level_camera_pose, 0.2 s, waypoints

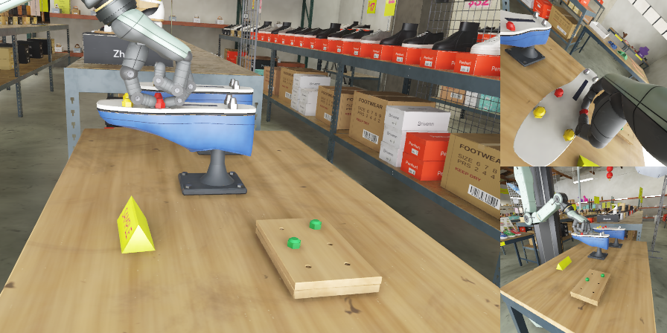R -144 142 779, 0 100 0, 95 0 33, 2, tips 22 40 128, 27 70 131, 8 54 76, -13 50 68. Base. Camera 297, 2 29 96, 100 -6 0
R464536445500600500595500533002t500500500i500500500m500500500r500500500 B500500500

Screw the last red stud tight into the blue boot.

R464535445500600500594500534000t501505498i500495498r500500501
